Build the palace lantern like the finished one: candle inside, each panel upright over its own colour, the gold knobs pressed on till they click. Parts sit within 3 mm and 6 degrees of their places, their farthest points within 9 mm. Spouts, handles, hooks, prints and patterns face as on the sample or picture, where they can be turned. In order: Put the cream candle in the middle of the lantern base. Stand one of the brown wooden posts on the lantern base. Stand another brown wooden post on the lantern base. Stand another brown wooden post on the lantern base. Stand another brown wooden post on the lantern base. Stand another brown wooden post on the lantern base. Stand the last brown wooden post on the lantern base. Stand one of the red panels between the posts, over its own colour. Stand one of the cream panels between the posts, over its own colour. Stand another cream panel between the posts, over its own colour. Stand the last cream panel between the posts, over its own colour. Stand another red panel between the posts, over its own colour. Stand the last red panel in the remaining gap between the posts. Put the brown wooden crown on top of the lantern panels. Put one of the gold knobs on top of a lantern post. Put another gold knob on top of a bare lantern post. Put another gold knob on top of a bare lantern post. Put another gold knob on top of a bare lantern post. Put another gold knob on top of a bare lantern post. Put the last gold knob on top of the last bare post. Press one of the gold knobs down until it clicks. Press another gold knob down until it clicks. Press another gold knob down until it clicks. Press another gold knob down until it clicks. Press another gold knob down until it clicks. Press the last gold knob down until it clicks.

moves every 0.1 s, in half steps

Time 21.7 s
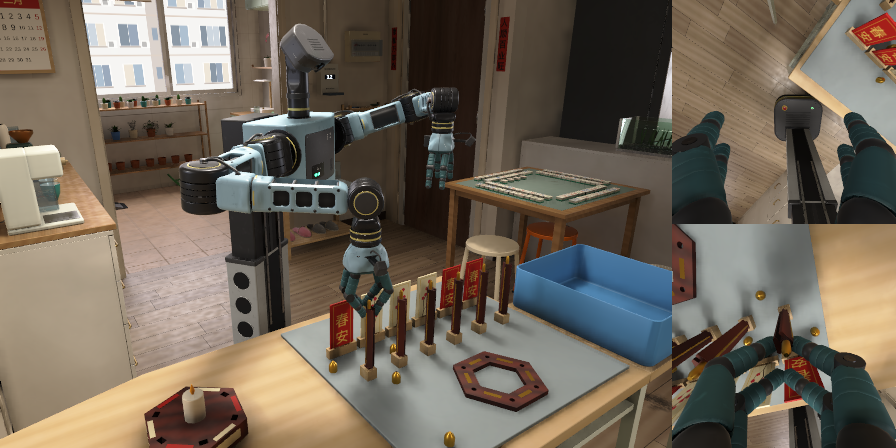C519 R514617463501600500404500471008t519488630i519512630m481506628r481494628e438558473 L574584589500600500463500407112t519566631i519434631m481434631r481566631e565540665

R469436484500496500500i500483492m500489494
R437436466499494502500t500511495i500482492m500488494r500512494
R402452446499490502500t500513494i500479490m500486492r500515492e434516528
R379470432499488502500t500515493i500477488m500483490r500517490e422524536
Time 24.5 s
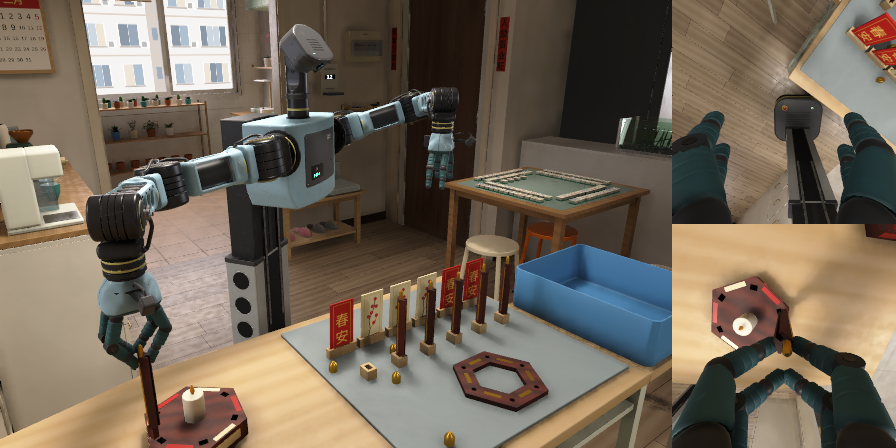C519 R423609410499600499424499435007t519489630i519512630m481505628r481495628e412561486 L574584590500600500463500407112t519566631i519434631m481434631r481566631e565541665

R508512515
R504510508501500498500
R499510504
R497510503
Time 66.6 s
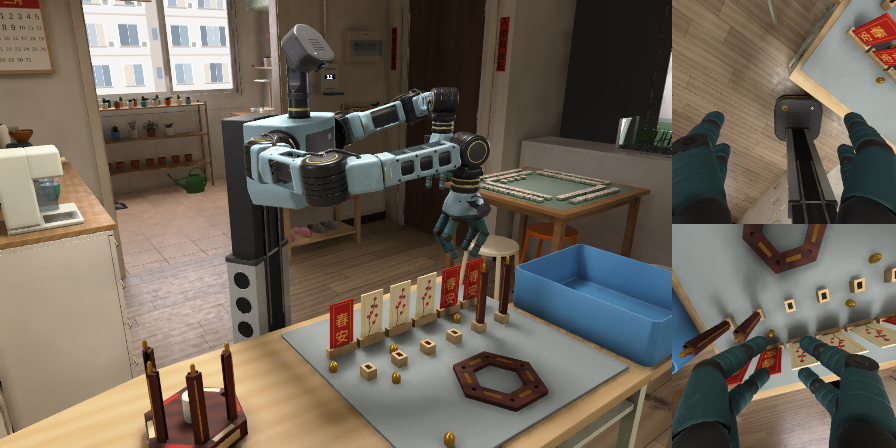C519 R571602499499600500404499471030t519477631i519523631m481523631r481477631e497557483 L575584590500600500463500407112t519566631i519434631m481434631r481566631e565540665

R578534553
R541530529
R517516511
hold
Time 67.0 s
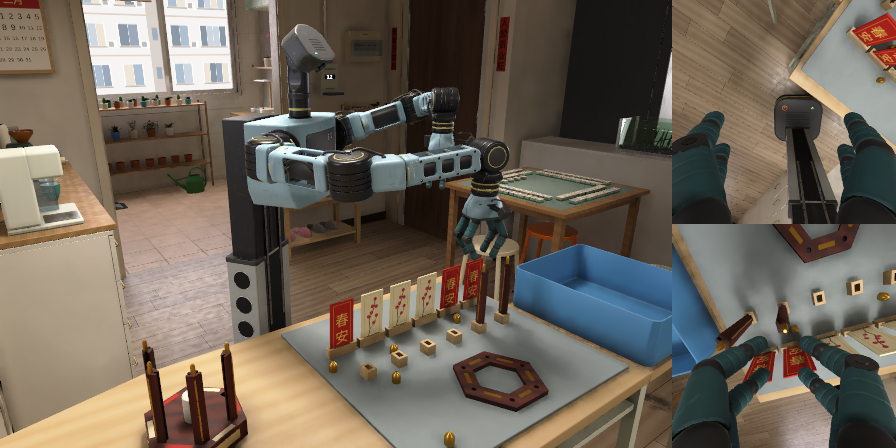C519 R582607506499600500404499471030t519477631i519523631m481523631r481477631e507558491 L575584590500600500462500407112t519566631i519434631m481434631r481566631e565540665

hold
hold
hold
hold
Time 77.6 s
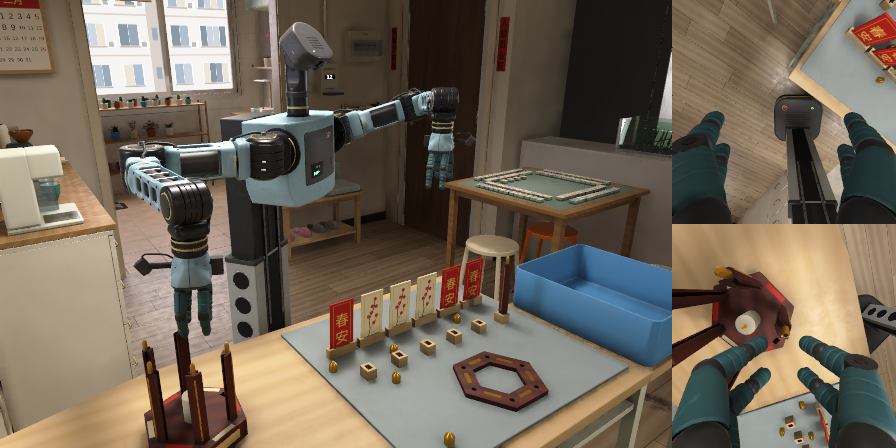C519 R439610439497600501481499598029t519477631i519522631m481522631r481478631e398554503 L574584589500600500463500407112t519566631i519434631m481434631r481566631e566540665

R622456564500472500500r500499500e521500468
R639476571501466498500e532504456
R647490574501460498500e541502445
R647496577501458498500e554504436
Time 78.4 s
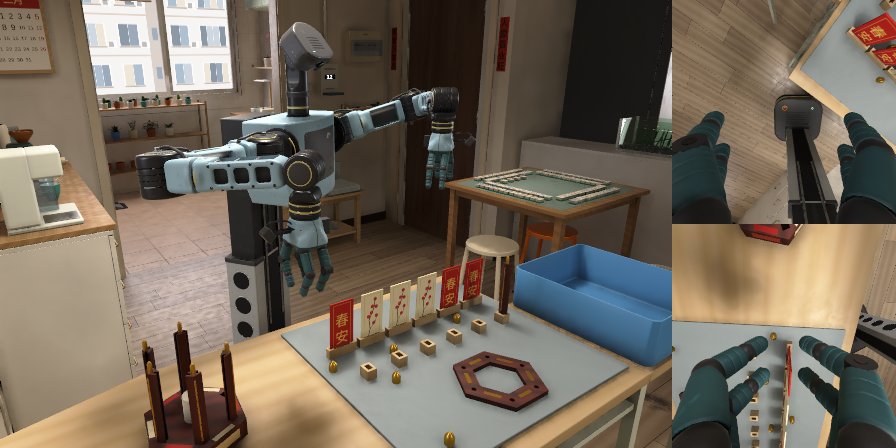C519 R488604463497600500438498578029t519477631i519522631m481523631r481477631e416555483 L574584589500600500463500407112t519566631i519434631m481434631r481566631e565540665

R650494580501448496500
R650494580501448496500
R650494580501446498500
R650496580501446498500
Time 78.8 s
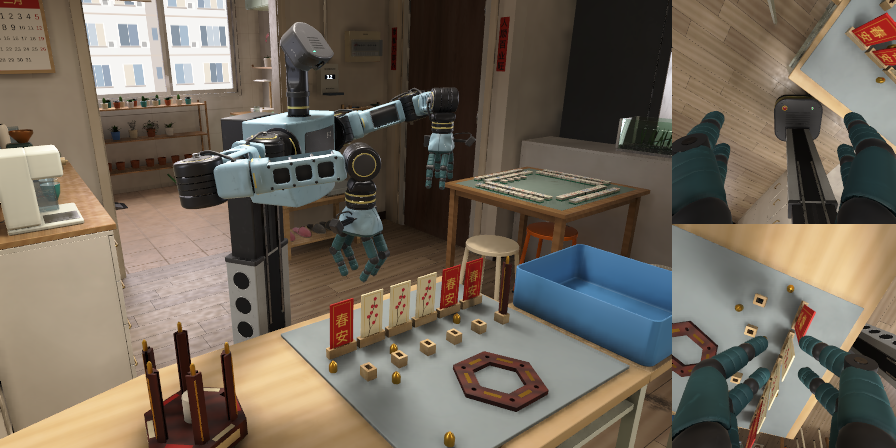C519 R515603476498600499417498555029t519477631i519522631m481523631r481477631e440556472 L574584589500600500462500407112t519566631i519434631m481434631r481566631e565540665

R650496580500446497500
R650496580501448496500e660504499
R649494578501448496500e659498516
R649494578501448496500
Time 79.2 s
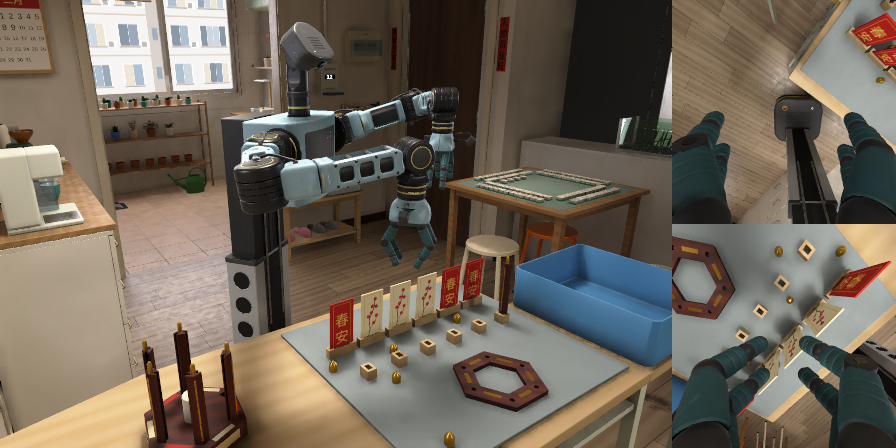C519 R541603489498600500403498526029t519477631i519522631m481523631r481477631e468557471 L575584589500600500463500407112t519566631i519434631m481434631r481566631e565540665

R649494578500450497500
R649496578500452497500
R649496578500454497500
R649496578501458496500
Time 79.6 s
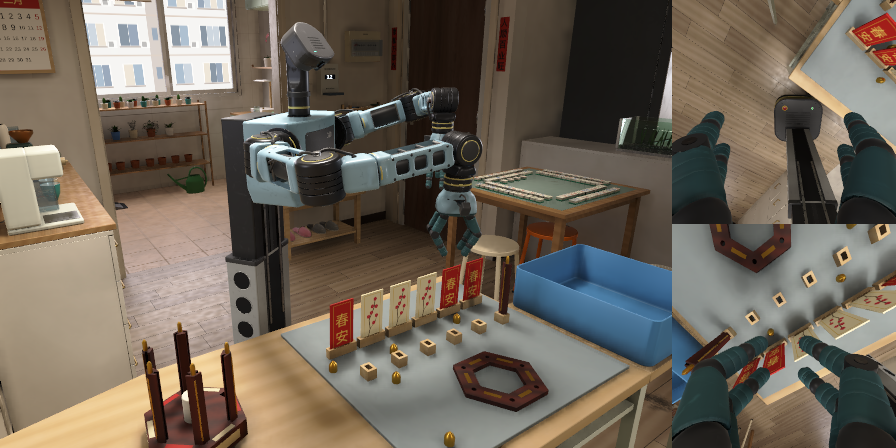C519 R568602502498600500400498496029t519477631i519522631m481523631r481477631e495556482 L575584590500600500463500407112t519566631i519434631m481434631r481566631e565540665

R649496578500460494500
R641502575500464494500
R614518560498472496500
R580532544498480496500
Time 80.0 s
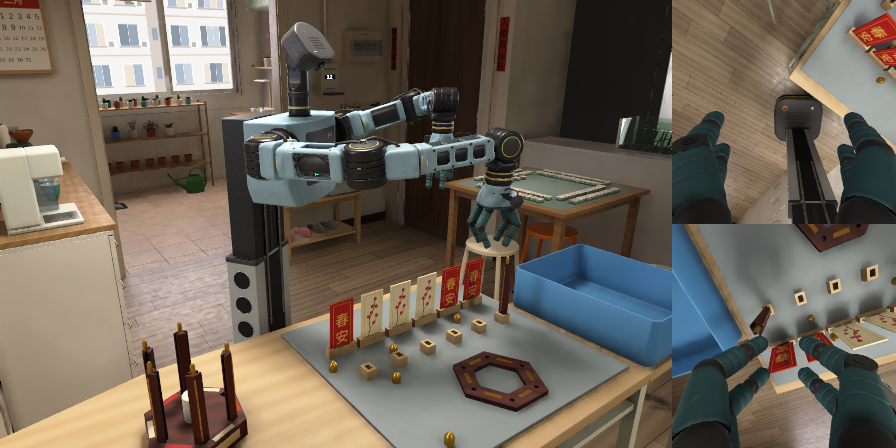C519 R593603514498600501403499475029t519477631i519522631m481523631r481477631e517554506 L575584590500600500463500407112t519566631i519434631m481434631r481566631e565540665

R542528525
hold
R503504500
hold
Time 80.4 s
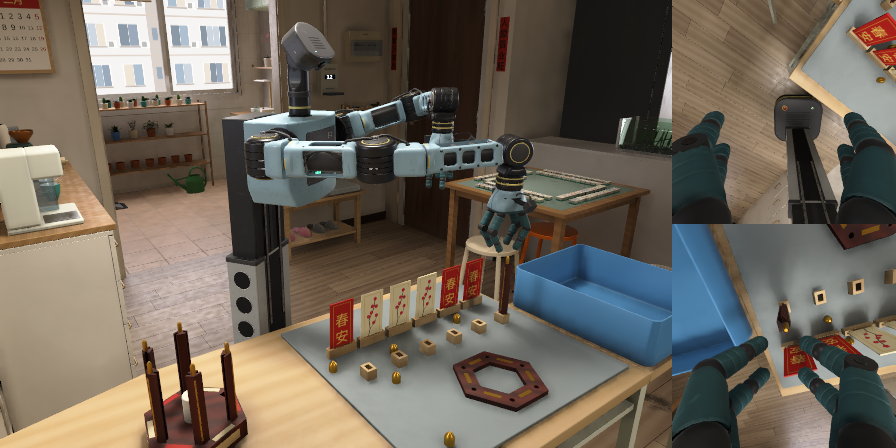C519 R598606517499600501405499470029t519477631i519522631m481523631r481477631e522555516 L575584590500600500462500407112t519566631i519434631m481434631r481566631e565540665

hold
hold
hold
hold
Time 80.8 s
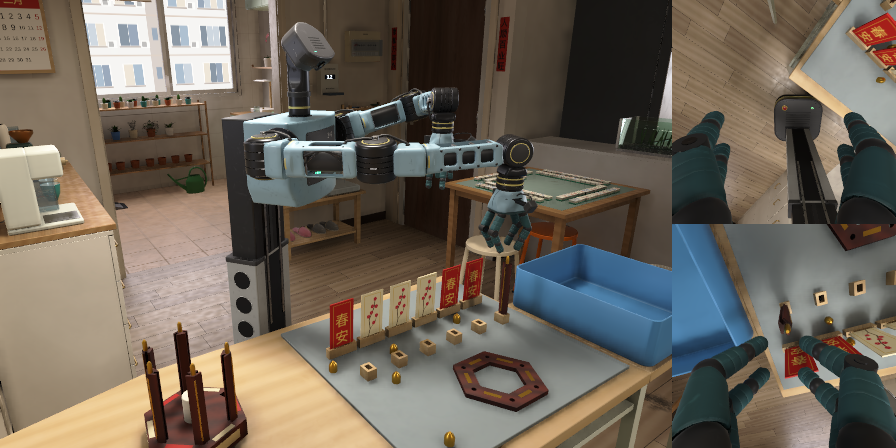C519 R599607517500600500405500470029t519477631i519522631m481523631r481477631e522555517 L575584590500600500463500407112t519566631i519434631m481434631r481566631e565540665

R492498501
R490498499
hold
R493500499
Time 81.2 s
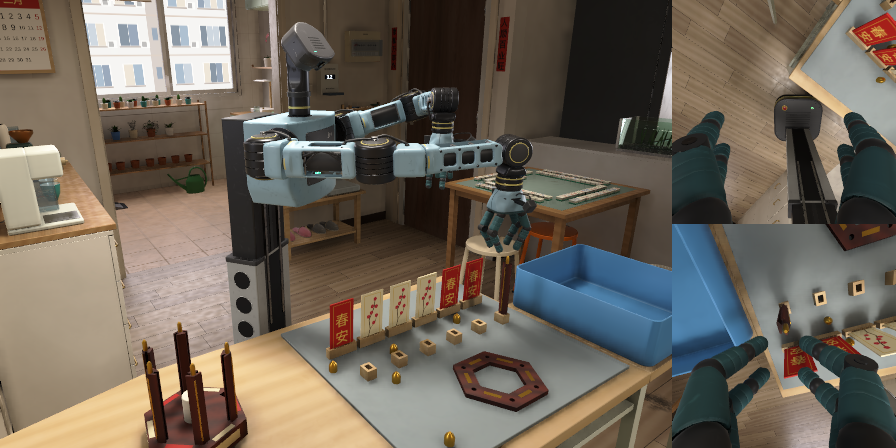C519 R598606517500600500404500470029t519477631i519522631m481523631r481477631e521555515 L575584590500600500463500407112t519566631i519434631m481434631r481566631e565540665

hold
hold
hold
R494526498
R494552498
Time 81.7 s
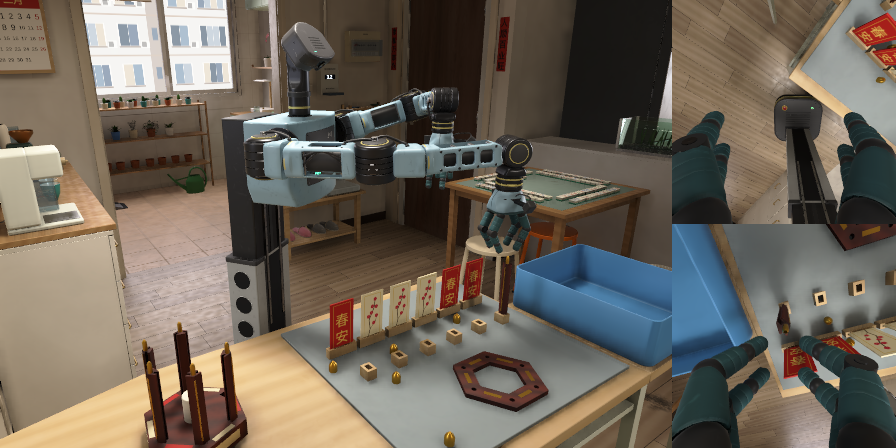C519 R598608517500600500405500470029t519477631i519522631m481523631r481477631e521556515 L575584590500600500463500407112t519566631i519434631m481434631r481566631e565540665

R494564498
R496554499
R496534499
hold
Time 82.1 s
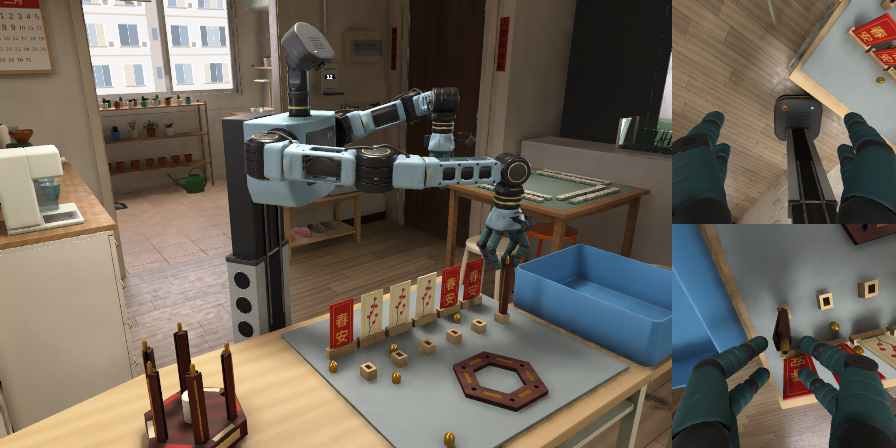C519 R598618517500600500404500470029t519477631i519522631m481523631r481477631e521560515 L575584590500600500463500407112t519566631i519434631m481434631r481566631e565540665

hold
hold
R496500502t500506500i500494500m500495500r500506500
Rt500512500i500488500m500489500r500512500
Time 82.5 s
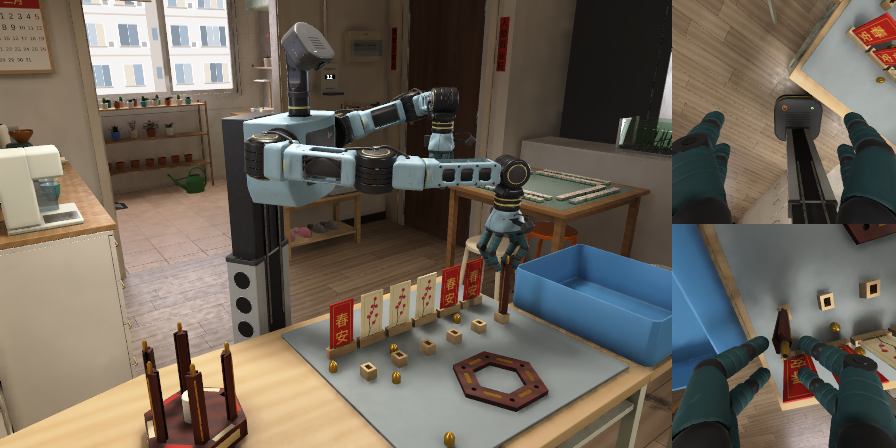C519 R598618517500600500404500470025t519480631i519520631m481521631r481479631e521561515 L575584590500600500463500407112t519566631i519434631m481434631r481566631e565540665

Rt500507500i500494500m500493500r500507500
R494500500t500506498i500491497m500490497r500509497
Rt500503500i500496500m500496500r500504500
Rt500507498i500491497m500491497r500509497
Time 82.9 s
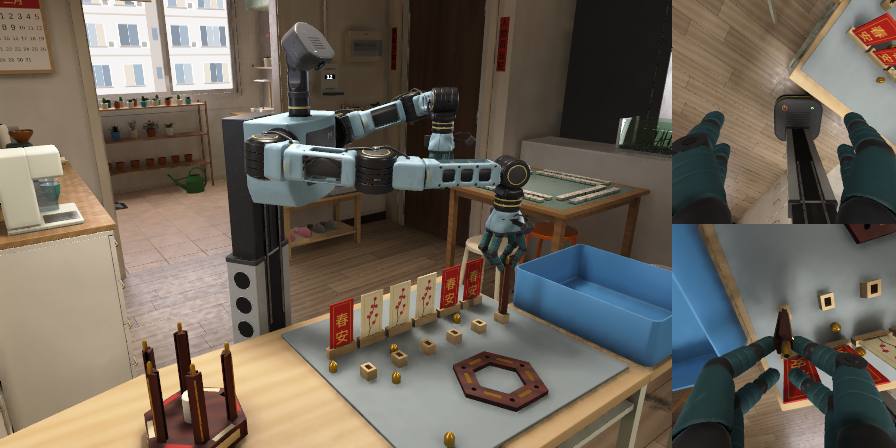C519 R598619517500600500405500470011t519486631i519514631m481512630r481488630e521561515 L575584590500600500463500407112t519566631i519434631m481434631r481566631e565540665

Rt500513495i500482492m500484493r500517493
Rt500518491i500474486m500477487r500524487
Ri500473485
R494494500t500518491i500472484m500481488r500520488
R494470500m500480488
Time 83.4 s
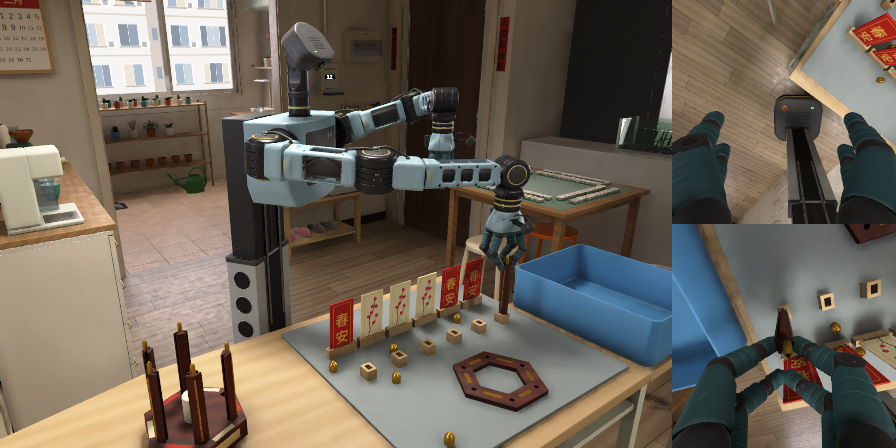C519 R598618517500600500405500470007t519489630i519512630m481506628r481495628e521561515 L575584590500600500463500407112t519566631i519434631m481434631r481566631e565540665

R490446497498502499500t500518491i500471483
R460436479500514500500m500479488r500521487
R424440460500528500500t500519491i500470483
R387460439500544500500
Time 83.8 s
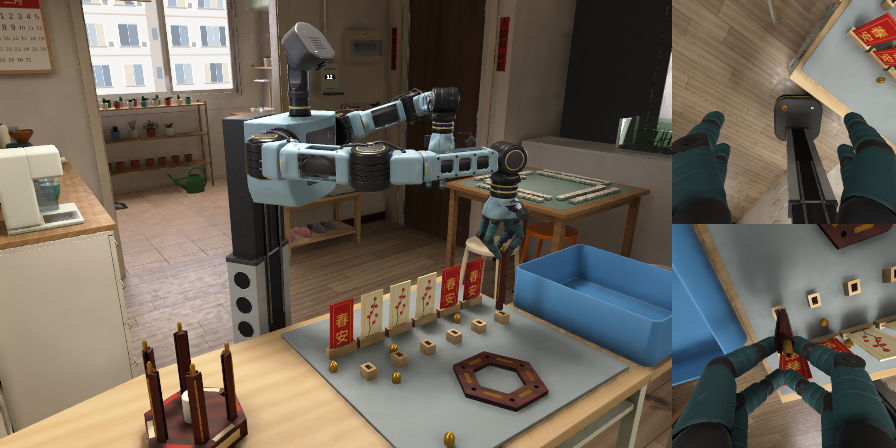C519 R593609514500600500403500477007t518489630i519512630m481505628r481495628e516557504 L575584590500600500463500407112t519566631i519434631m481434631r481566631e565540665

R363478426502558501500
R351492419502568501500
R348498419502574501500
R350500420503580503500
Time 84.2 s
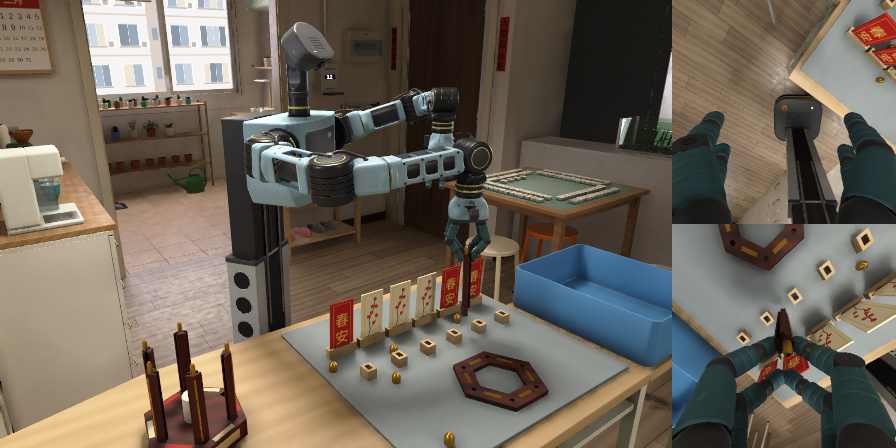C519 R569606500502600499401502515007t518489630i519512630m481505628r481495628e494558481 L574584590500600500463500407112t519566631i519434631m481434631r481566631e565540665

R351500422503584503500
R351502419502588504500
R351502419502590504500
R351500419502592504500
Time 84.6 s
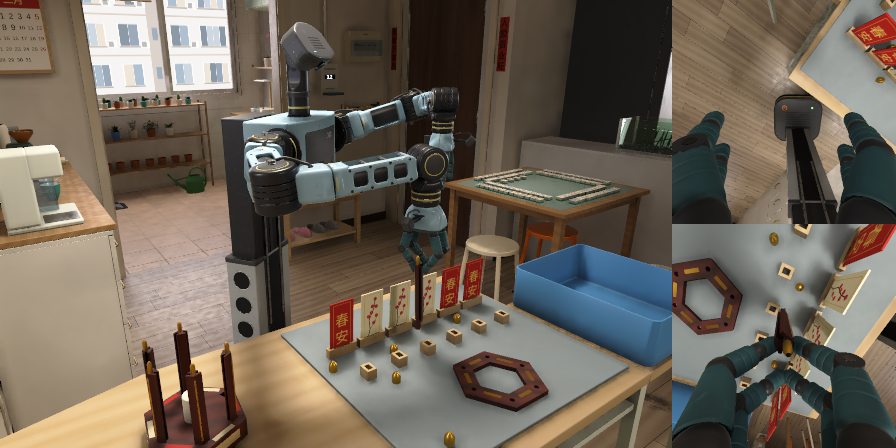C519 R544606486502600500422501563007t518489630i519512630m481505628r481495628e468559471 L574584590500600500463500407112t519566631i519434631m481434631r481566631e565540665

R351500419500594503500
R353500420500594503500
R353500420502594501500
R353500420502594501500
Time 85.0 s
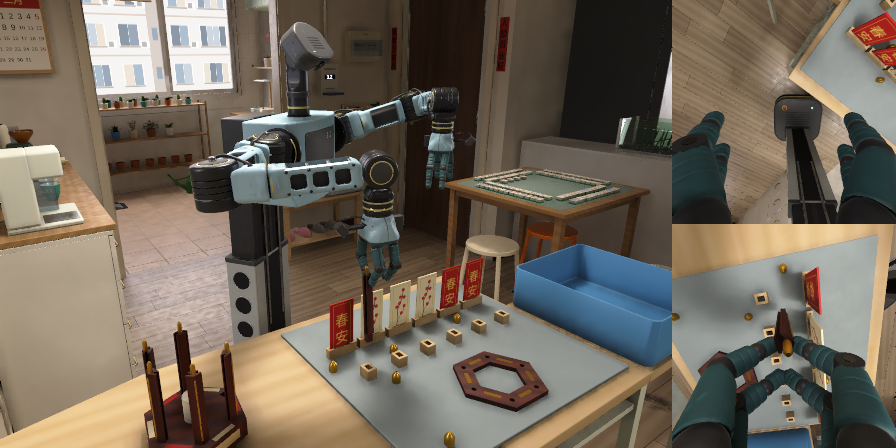C519 R518607471501600500468501595007t518489630i519512630m481505628r481495628e440557472 L574584589500600500463500407112t519566631i519434631m481434631r481566631e565540665

R353500420500592503500e373488545
R351500422500590503500
R351500422500586503500
R353500420502582501500
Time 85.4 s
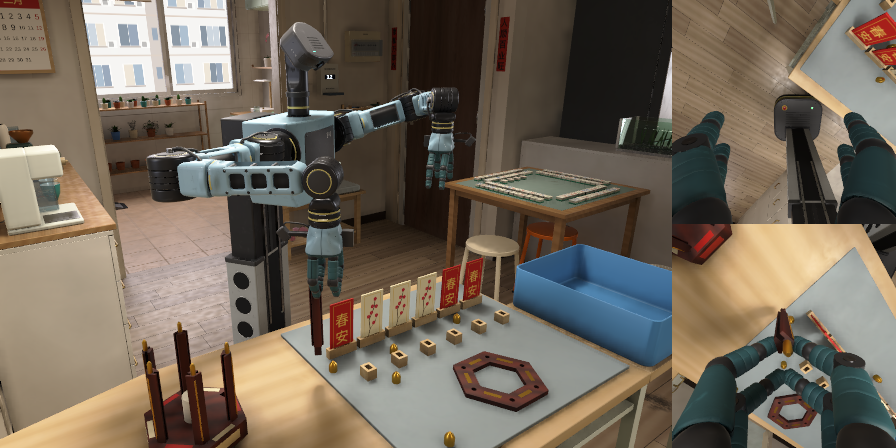C519 R492607457501600500522500597007t518489630i519512630m481505628r481495628e419554481 L574584589500600500463500407112t519566631i519434631m481434631r481566631e565540665

R353500420502580501500
R356498423499572502500e439498553
R363498426499566502500
R383500438499552502500
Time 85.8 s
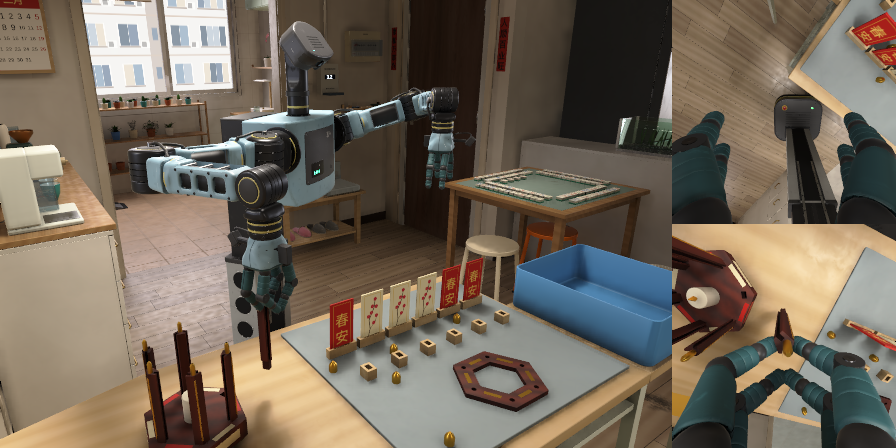C519 R467607443501600500562499578007t518489630i519512630m481505628r481495628e407553491 L574584589500600500462500407112t519566631i519434631m481434631r481566631e566539665

R404500450500540503500
R438500468500524503500
R470498485499512502500
hold
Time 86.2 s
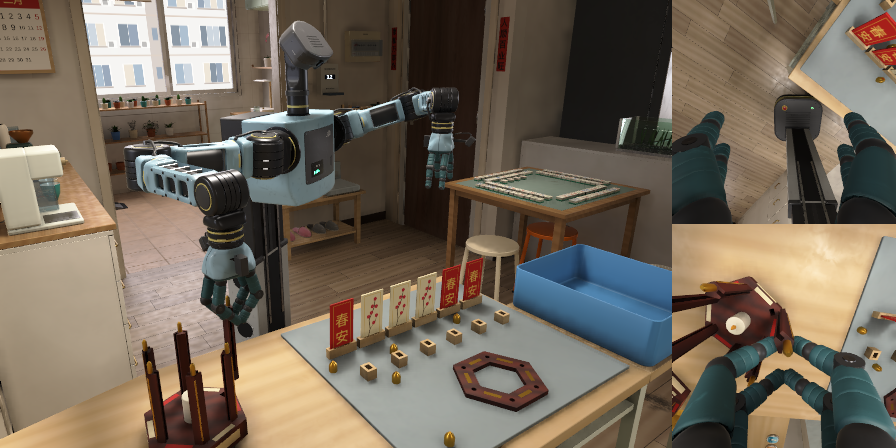C519 R455607436501600501576499566007t518489630i519512630m481505628r481495628e404553494 L574584589500600500462500407112t519566631i519434631m481434631r481566631e566539665

hold
R497498503
hold
R491502495
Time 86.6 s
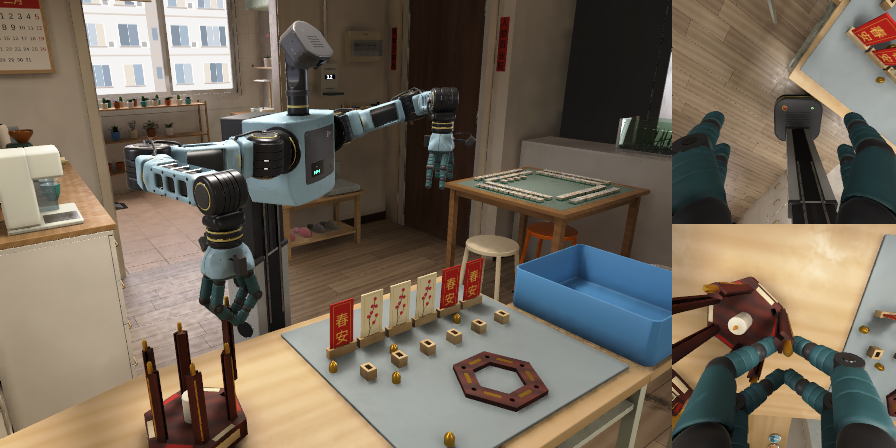C519 R454607436500600500576500565007t518489630i519512630m481505628r481495628e404552494 L574584589500600500463500407112t519566631i519434631m481434631r481566631e566539665

R485508487
R480512480500502500500
R480514480
R485512487499502502500
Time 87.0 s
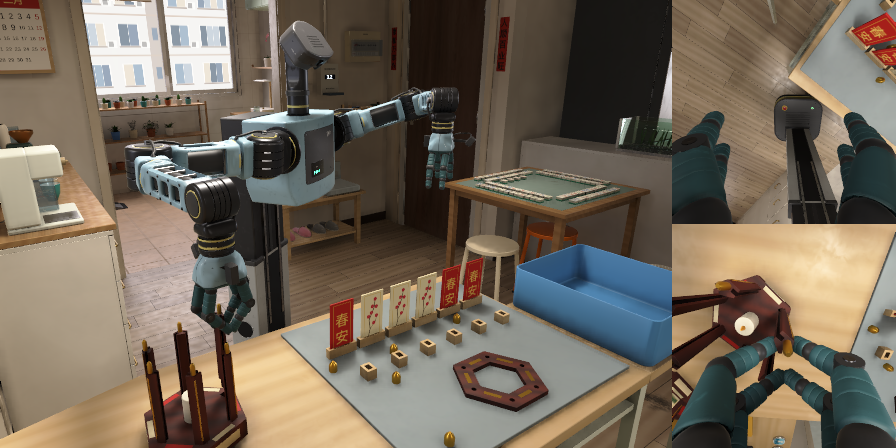C519 R451609432500600500576499565007t518489630i519512630m481505628r481495628e405552494 L574584589500600500462500407112t519566631i519434631m481434631r481566631e566539665

R490512494
R496510499
R497510500
R499510502
